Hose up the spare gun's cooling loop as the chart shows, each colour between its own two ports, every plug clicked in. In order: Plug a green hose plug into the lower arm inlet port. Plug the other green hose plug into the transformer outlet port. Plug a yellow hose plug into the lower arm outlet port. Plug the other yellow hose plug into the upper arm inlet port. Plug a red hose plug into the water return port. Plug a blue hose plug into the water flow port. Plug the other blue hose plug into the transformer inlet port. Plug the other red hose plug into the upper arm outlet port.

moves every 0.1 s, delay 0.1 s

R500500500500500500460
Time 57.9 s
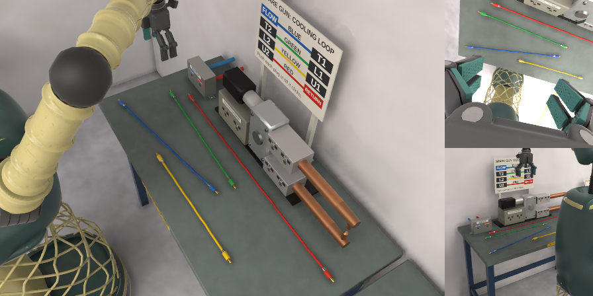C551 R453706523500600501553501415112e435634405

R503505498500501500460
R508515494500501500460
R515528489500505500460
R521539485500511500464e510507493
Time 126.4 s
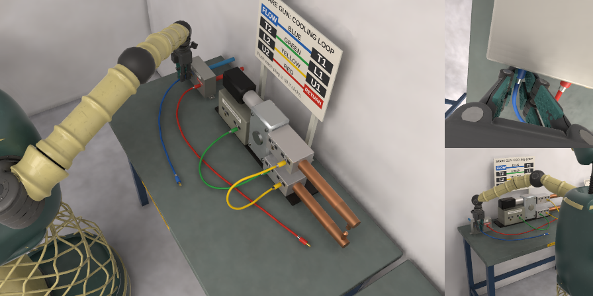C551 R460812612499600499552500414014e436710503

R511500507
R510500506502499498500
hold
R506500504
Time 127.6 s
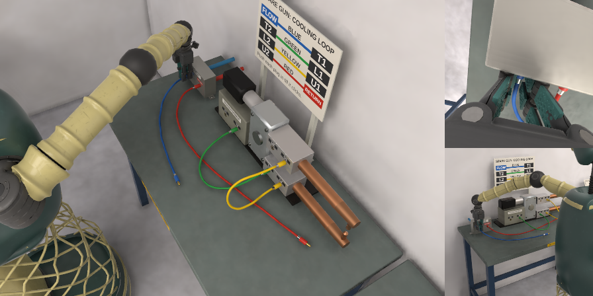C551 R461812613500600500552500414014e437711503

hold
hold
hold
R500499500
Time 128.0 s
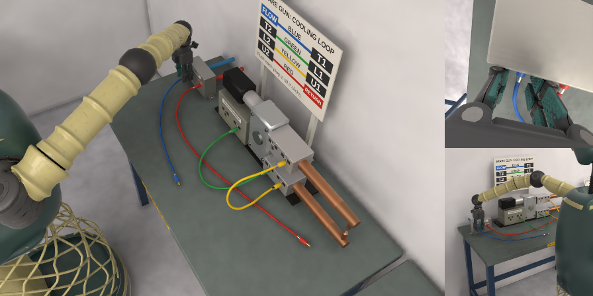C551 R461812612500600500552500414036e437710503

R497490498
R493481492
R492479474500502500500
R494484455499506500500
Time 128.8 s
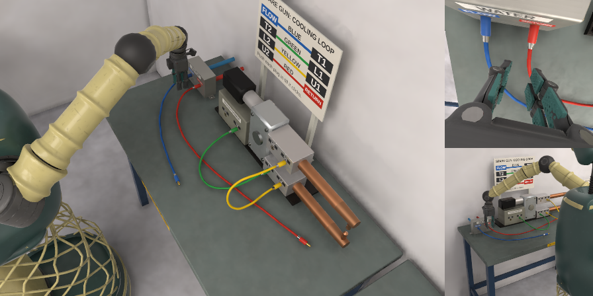C551 R458804588500600501534500406036e441684486

R500500434499528501500
R501501434499529501500
R500502434499529501500
R500501434499528500500e490469474
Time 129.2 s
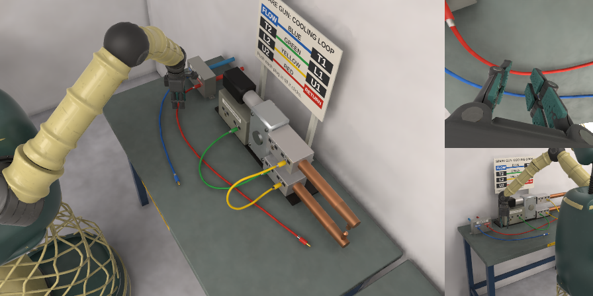C551 R458805559500600501493501400036e439666472

R500501434498528500500
R501501434498528501500
R501501434499528501500
R500501434499528500500
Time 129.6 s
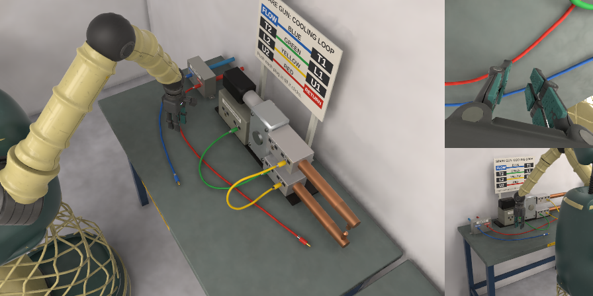C551 R459805531500600501452500412036e434652461

R500501436499528500500e488480481
R500501440499526500500e492484481
R501503445499523500500e493487484
R501504453499519500500e495491487
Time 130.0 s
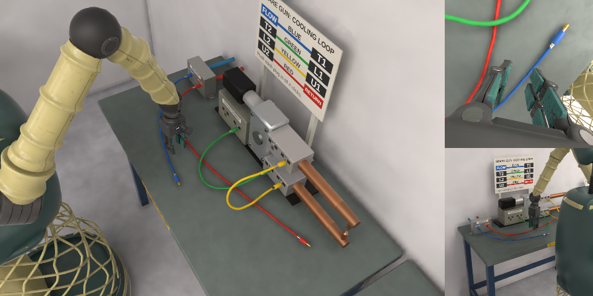C551 R459806503500600501421500439036e430643452

R500506462499514500500e499496491
R500509471499509500500e503500496
R500513484499505500500e505505504
R500514495e506508510
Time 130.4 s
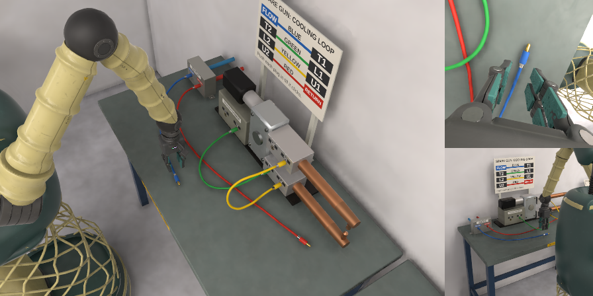C551 R459809485500600501409500458036e430641447

R500509500e503506508
Re501502504
hold
hold
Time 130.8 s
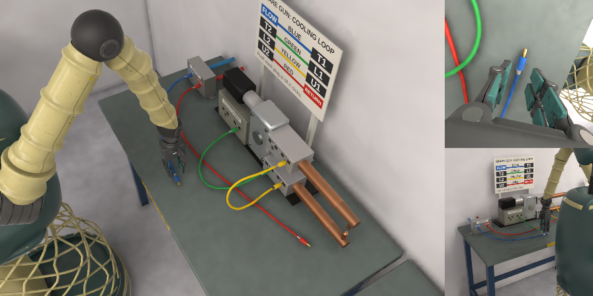C551 R460813484500600500408500460036e431643450

R500509501
R500518501
R500520501
R499517500
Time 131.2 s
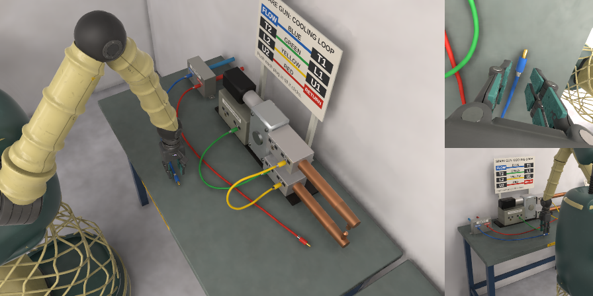C551 R460817484500600500408500460036e433646452

R499512500
R499508500
R500504500
hold
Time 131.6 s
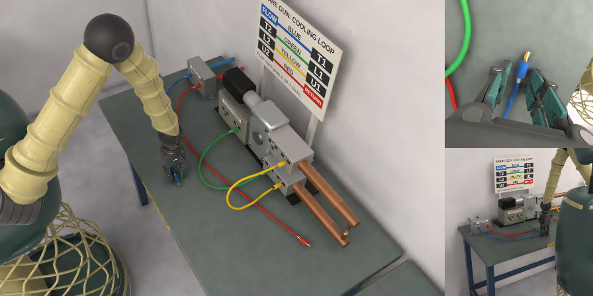C551 R460823484500600500408500460036e436650456

hold
R499500500
R499500500500500500464
hold
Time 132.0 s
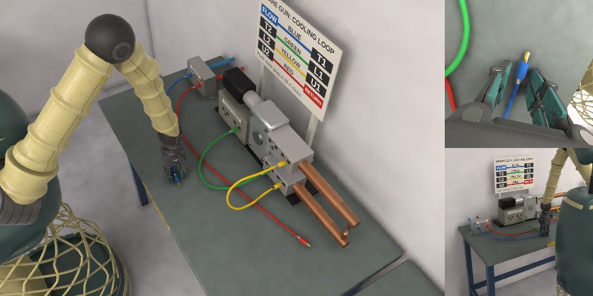C551 R459823484500600500408500460036e436651457

hold
hold
R500498500
R500488501e495492492
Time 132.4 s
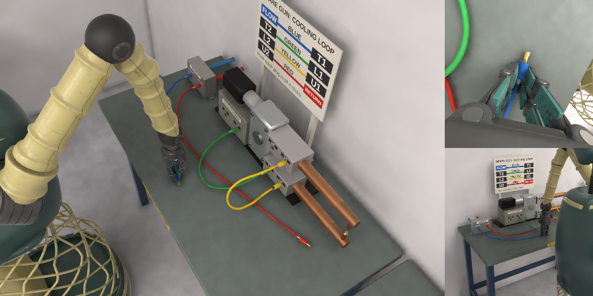C551 R459823484500600500408500460014e436651457

R499478504500498500500e490485486
R499476518500488500500e490487489
R500480533500477500500e496494495
R507487542500469500500e507503496
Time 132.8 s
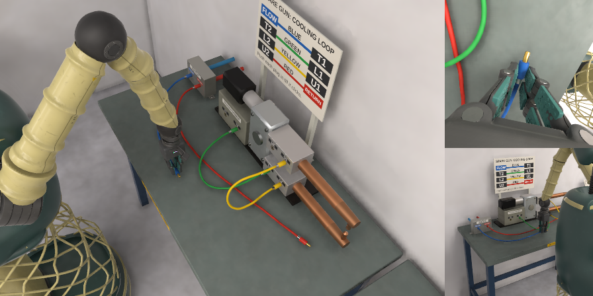C551 R459814489500600500414500448014e433646452

R515493543500465501500e519512494
R520496541500464501500e526518492
R522496541501464500500e529520492
R522496541501464500500
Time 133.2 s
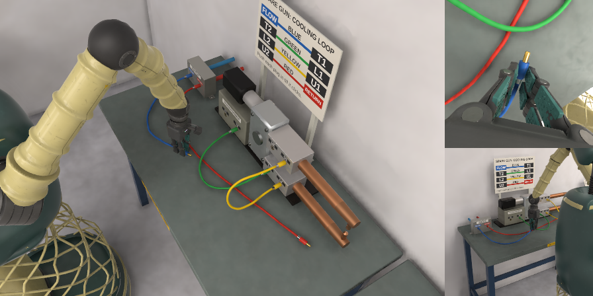C551 R466811508499600499453499412014e439650451

R523497540501464500500
R526497538501464501500
R528497536501464501500e532532492
R529498534501465500500e530533494
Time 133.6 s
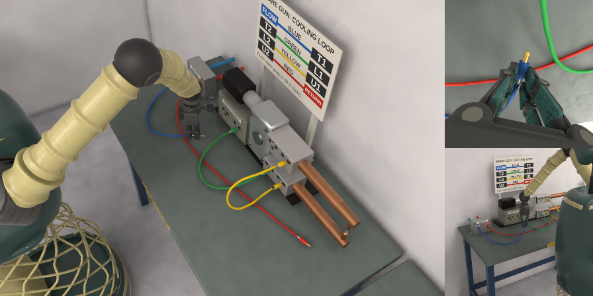C551 R477809525499600499506499400014e452661448

R528498532501467500500
R526499527501475500500
R523499520501484500500
R517500512501492499500
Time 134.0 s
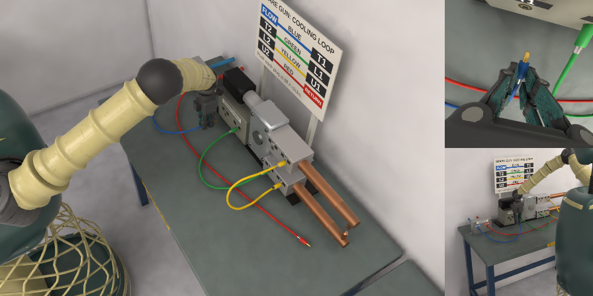C551 R489809538499600499548500412014e464675448

R511500507501497499500
R505499504
hold
hold
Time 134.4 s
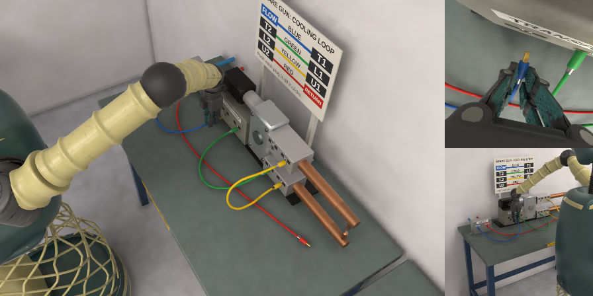C551 R493808541500600500552500414014e466679449

hold
R501500504
R502500508
R502500510
R503499509e502507504
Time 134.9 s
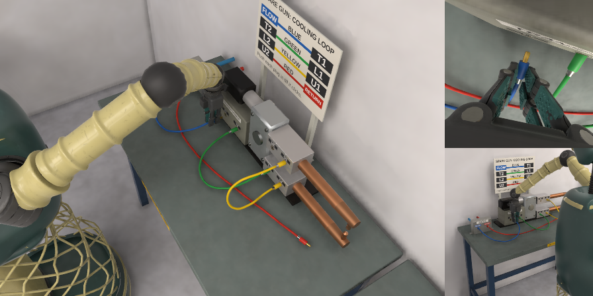C551 R494809542500600500552500414014e465680450

R504499506
R504500503
hold
hold
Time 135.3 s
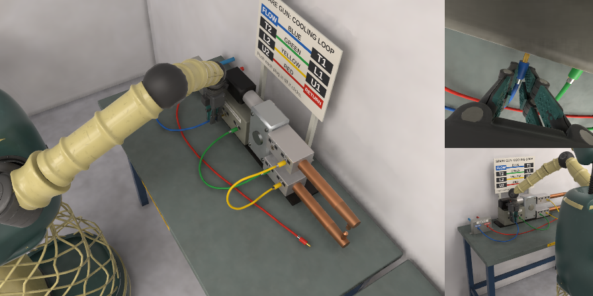C551 R495809545500600500552500414014e466682451

hold
hold
R502501501
R503502503
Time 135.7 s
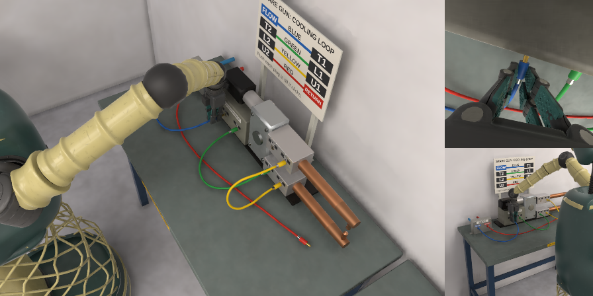C551 R495809545500600500552500414014e466682452

R503503503
R504504503
R506501504
R507499505
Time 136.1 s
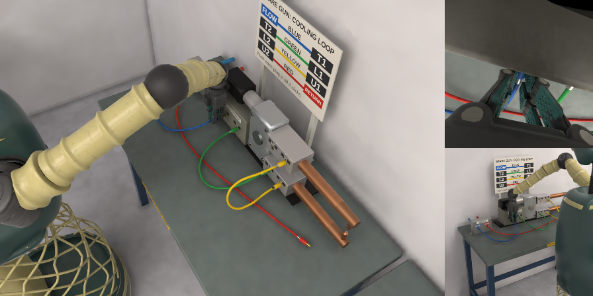C551 R497810546499600500552500414014e466684453

R506500504
hold
hold
R504500502
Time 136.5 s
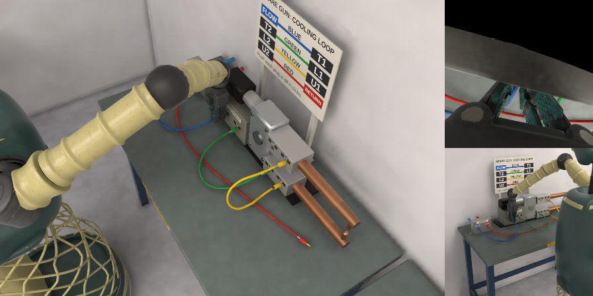C551 R499810548500600500552500414014e467685453

R507500504
R509500506501500499500
R511500507
R510500506501500498500
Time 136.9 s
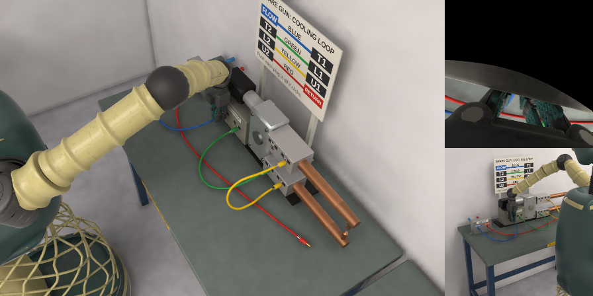C551 R500810548499600500552500414014e467686454

hold
R506500504
R503500502
R500500500501500499500
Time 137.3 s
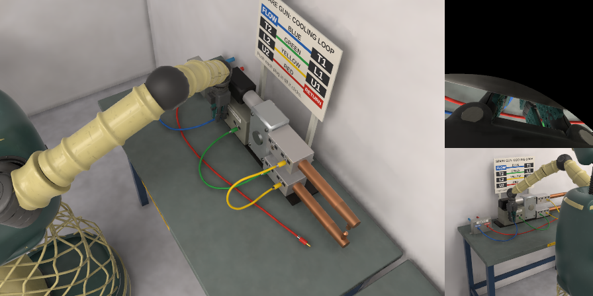C551 R500810548499600499551500414014e467687454

R498500499
hold
hold
R498499500499500500521
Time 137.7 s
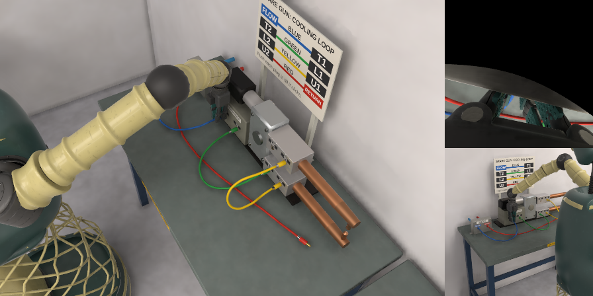C551 R500810548500600500551500414014e467686454

hold
hold
R499500499
R499499499
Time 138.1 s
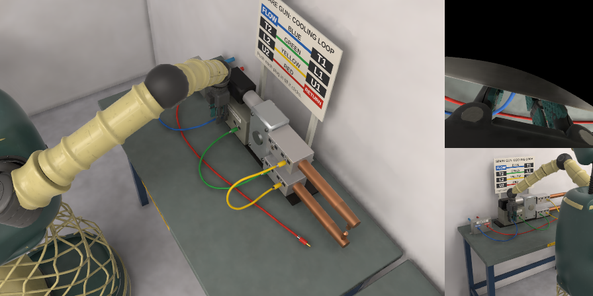C551 R500810548500600499551500414036e466685454

R496489497e501494492
R494478493e498485486
R497466481501501500500e496475476
R502459468500503500500e495468464
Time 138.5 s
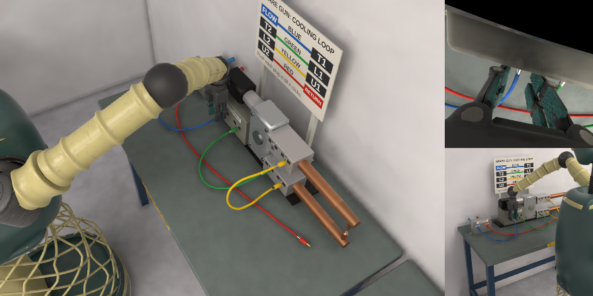C551 R498803546500600500551500414036e466682451

R507455458500506500500e495466457
R511455453500510501500e493467453
R513456451499513501500e491470453
R516458449499515500500e490473453
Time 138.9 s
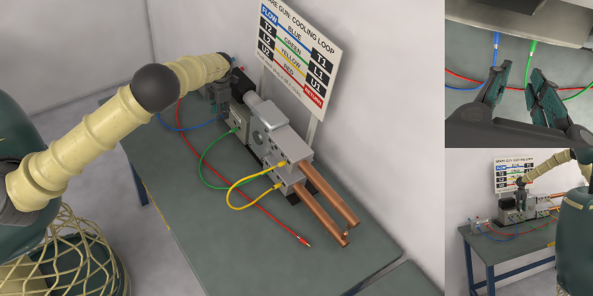C551 R502784527500600501541501409036e464667433

R519464446499516500500
R523472443499516501500
R527482442499516501500e495490457
R531490442499516500500e498496459
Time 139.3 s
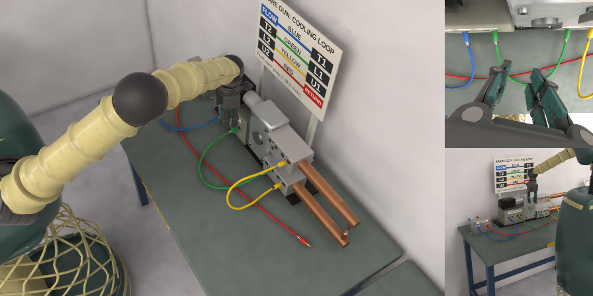C551 R511770503500600501519501402036e459657413

R533496441499516500500e499499462
R534498441499516500500e500500465
R533500442499516500500e500502468
R534500442499516500500e500504469
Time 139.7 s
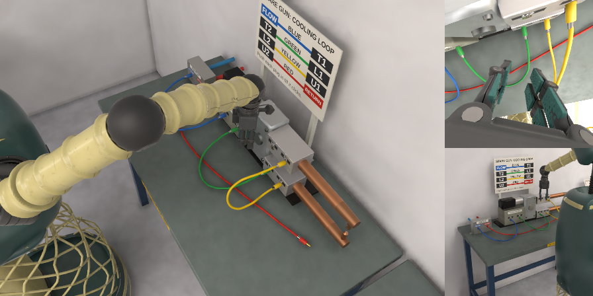C551 R525768478500600500495500400036e459656395

R535503442499516500500e501506472
R535506443499516500500e503508475
R536515447499516499500e506513480
R536524451499516499500e510517486
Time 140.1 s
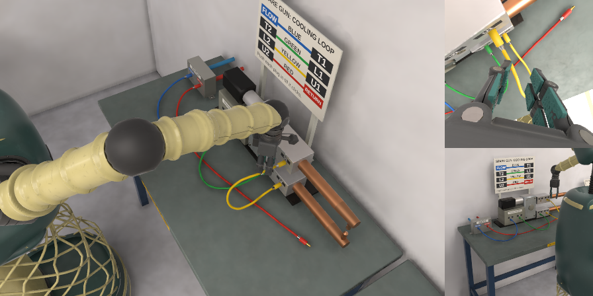C551 R541770453499600500471500404036e460659382

R535534456499516500500e515522493
R534541462500516500500e519526498
R533546466500516499500e521529501
R532545469499515499500e521530502
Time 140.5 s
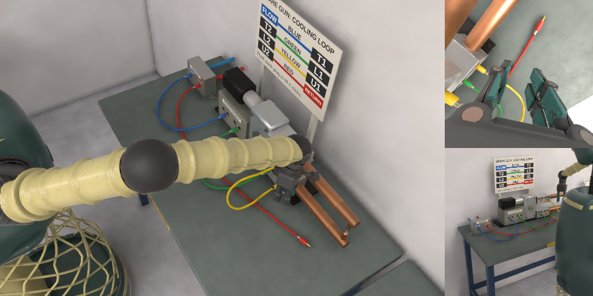C551 R557786434499600501448500414036e467669378

R528541473499513499500e519530503
R524538478500510499500e516528503
R518533483500507499500e513524502
R513528487499504499500e510520501
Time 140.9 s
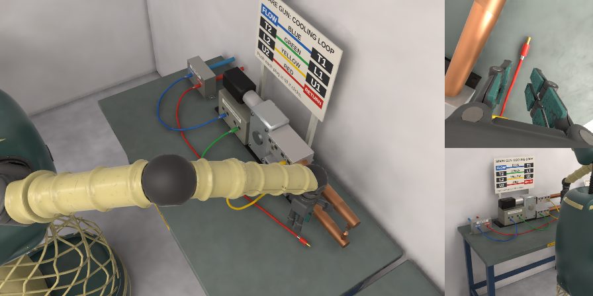C551 R568804423499600500434499425036e475682378

R507522493
R502517499500501499500
R499509501
hold
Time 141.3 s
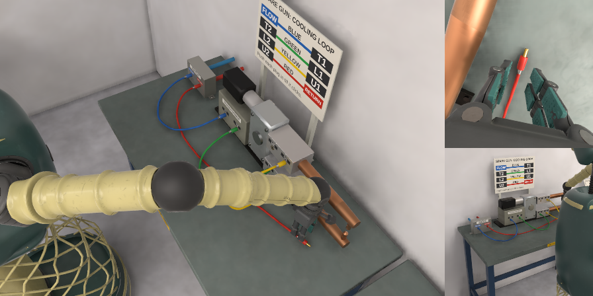C551 R571813420499600500432499427036e479690379

R499499501
hold
hold
hold
R499507499
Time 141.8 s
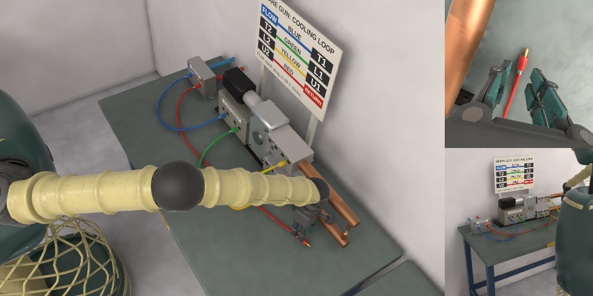C551 R571813420500600500432500427036e479690379

R499516499
R499519499
R500516500
R499511500
